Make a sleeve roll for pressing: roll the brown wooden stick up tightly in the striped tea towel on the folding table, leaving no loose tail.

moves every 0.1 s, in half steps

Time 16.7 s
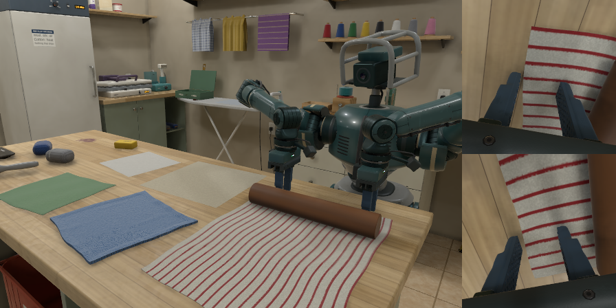C516 R539599480500600500442500419040e516534552 L587600448500600500441500419041e660525454

R500524500 L500524500e500518489
R500518500 L500520500
hold
R500512500
hold
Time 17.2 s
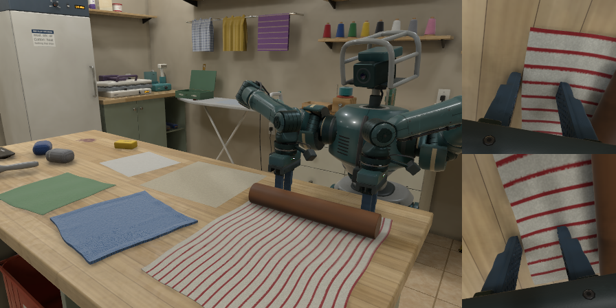C516 R539601480499600499442498419041e516536551 L587601448499600499441499419040e660527452

hold
R500512500504500499490 L500514500503500497490
R500512500504500499490 L500514500503500497490
R501512502504500499490 L503514501503500497490
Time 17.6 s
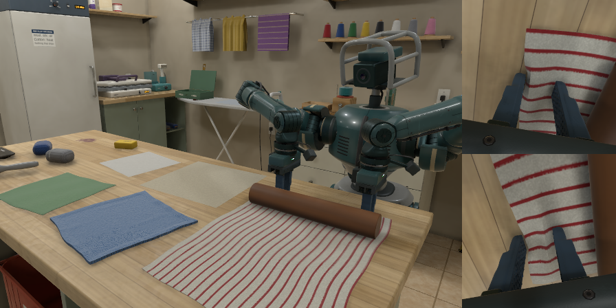C516 R539601479499600499441498419029e516536551 L586601448499600499442498419027e660527452

R501512504504500499490 L504514505503500497490
R501512504504500499490 L504514505503500497490
R501512504504500499490 L503514503503500497490
R501512504504498499490 L503514503503500497491
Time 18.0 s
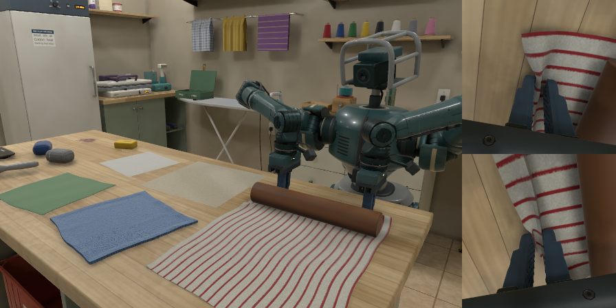C516 R539601480499600498441498419012e516536551 L586601448499600499442498419012e660527452

R501512504504498499494 L505514502503500497494
hold
hold
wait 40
R501508504 L506510504
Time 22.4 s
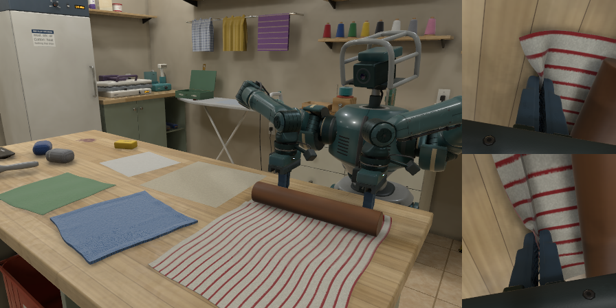C516 R539601480499600499442499419004e516536551 L586601448499600499442498419003e660528452

R504500509 L507502508
R512492519 L516494520
R524486534 L526486535
R533486547 L533484547
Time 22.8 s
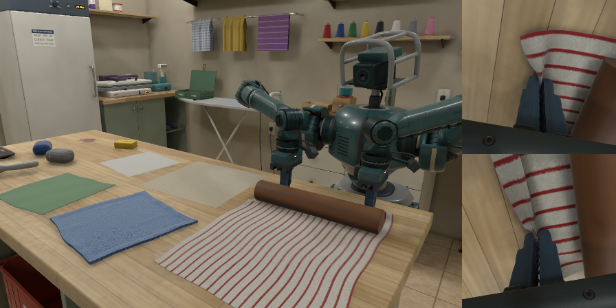C516 R541600484500600500442500419004e516534554 L589600452500600500442500419003e663526453

R538492554 L537490552
R540498555e496484534 L540498555e532480511
R542498555e498482533 L541498557e531480514
R541498557e499486530 L541498557e530484512
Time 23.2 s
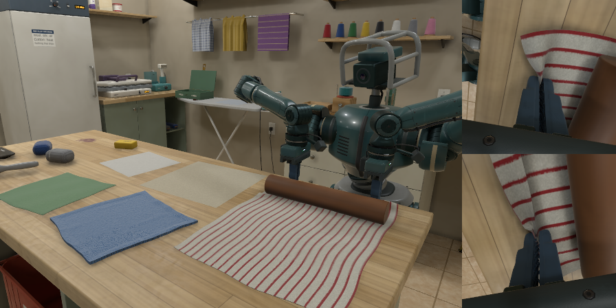C516 R550598495499600500442499419004e515531561 L598598464500600499442499419003e670522456

R541498557e497488531 L539498558e530486512
R540498555e498490529 L539498558e528486513
R542498555e499490526 L541498557e526486514
R542498555e501488525 L538498556e526486514
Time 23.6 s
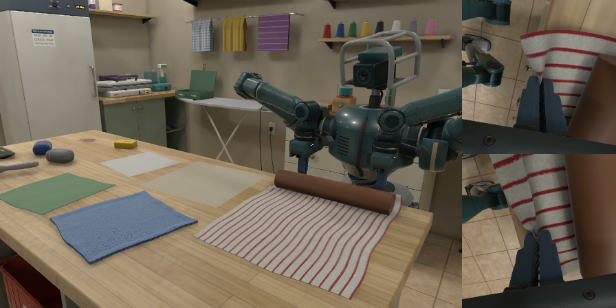C516 R558598508499600500442499419004e515529567 L607598476500600499442500419003e676519459

R540498555e502488523 L538496556e525488514
R534498549e501490521 L534498549502500499500e519488512
R526498535499500498500e501492515 L524500536
R516500520 L514500520
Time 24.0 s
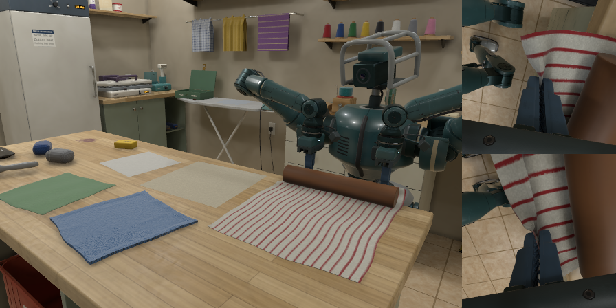C516 R566597518499600499442499419004e515526571 L614597486500600500442500419003e680516461

hold
R501500502502500499500 L501500502
R500500500
hold
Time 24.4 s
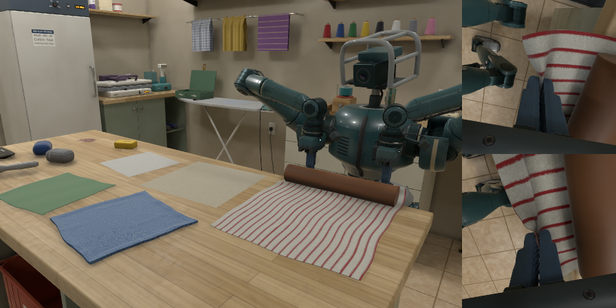C516 R566597519500600500442500419004e515526572 L615597487500600500442500419003e680516462

R499498498 L499496498
R495484491 L495482491
R488470485500502500500 L487464482500502500500
R482460475 L480454471
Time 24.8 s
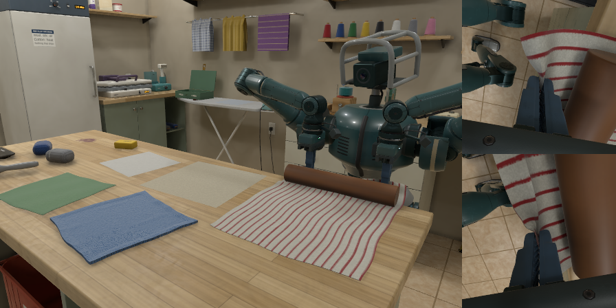C516 R565594517500600500441500419004e515526572 L613593485500600500441500419003e681516462

R477458468 L474452465
R473464461 L469458458
R469472458 L467464453e485500499
R466478455e506498483 L463476448e480500497
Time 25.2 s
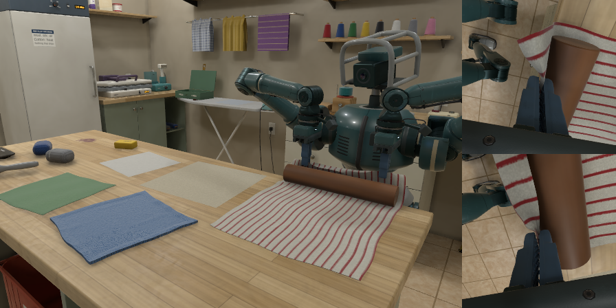C516 R560587510500600500441500419004e516526570 L608585478500600500441500419003e679516461

R465482453e506498481 L462484444e473504491
R463488452e504502477 L461492442e468508489
R462494450e503506473 L459496443e466510489
R462500450e504508471 L460502445e463512488
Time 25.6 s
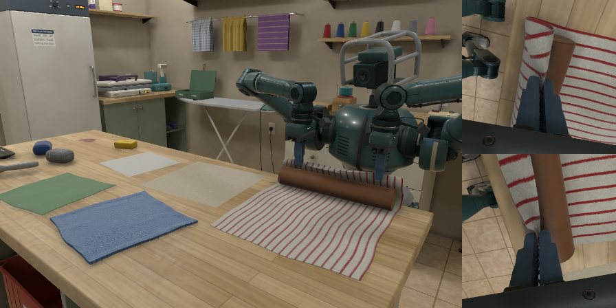C516 R553583500500600500441500419004e517526565 L599582466501600500441501419003e672518459

R464504450 L459508443e463514486
R464504450 L459512443e461516487
R465504451 L462512444e462516489
R463508452 L462514444
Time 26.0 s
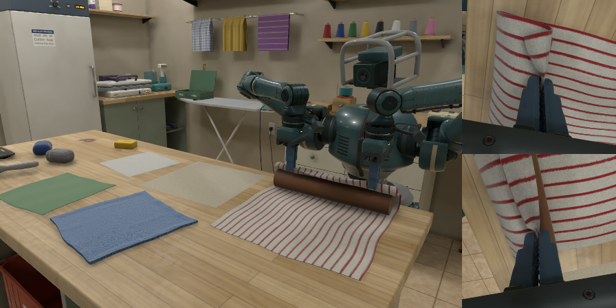C516 R545584489500600500441500419004e518528558 L590583454501600501441501419003e664521456

R465514453 L463520448
R470522460 L472532459
R476528471 L482542475
R487532482 L494544489
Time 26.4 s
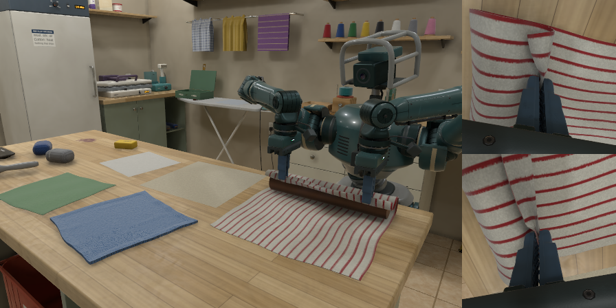C516 R538588479500600500441500419004e518532552 L583590443501600501441501419003e657526454

R495534493 L503540501
R504528505 L511530511
R506518511500500500507 L511518517498500501508
R502510506 L505508509
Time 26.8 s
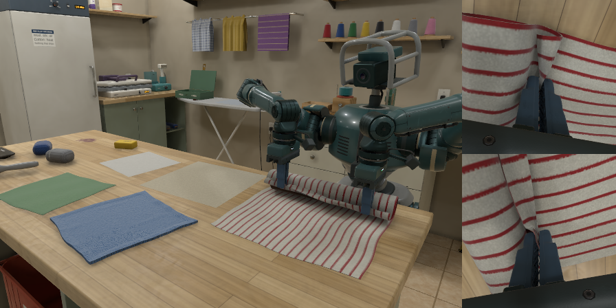C516 R538594479500600500441500419008e517534551 L584597445500600500441500419008e658528452

R497506497500500500514 L499502496500500500514
R495500491 L494500489
R495500491500500500504 L493500492500500500503
L494500496
